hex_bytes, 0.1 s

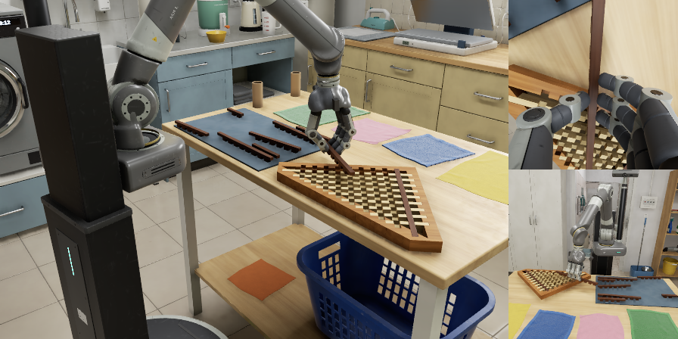R 204 529 1313, 7 100 2, 98 -8 20, 8, tips 0 -16 175, 30 15 178, 0 15 178, -30 15 178. Base. Camera 612, -1 42 91, 100 2 0

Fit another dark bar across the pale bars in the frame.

6A489480B7FD7FC8A8FFF800800800800800800800800800800800800800800800
